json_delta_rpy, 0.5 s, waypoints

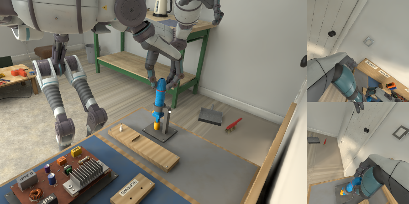R 762 50 195, 0 0 -100, 49 87 0, 24, tips 21 35 153, 34 79 155, 9 79 154. L 666 300 401, 36 -84 -40, -83 -48 27, 119, tips 21 14 152, 30 -130 154, 6 -130 154. Camera 1217 -395 488, -64 58 -50, 64 77 8

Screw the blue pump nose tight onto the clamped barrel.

{"right": {"position": {"x": 0.9, "y": 0.7, "z": -0.2}, "rotation": {"roll": 0.1, "pitch": 0.1, "yaw": -43.7}, "grip": 0.08, "thumb": {"thumb_x": 2.1, "thumb_y": 17.2, "thumb_z": -4.9}, "index": {"index_x": -1.4, "index_y": -7.6, "index_z": -2.2}, "middle": {"middle_x": -0.2, "middle_y": -5.6, "middle_z": -2.1}}, "left": {"position": {"x": 1.0, "y": 0.1, "z": -0.3}}}
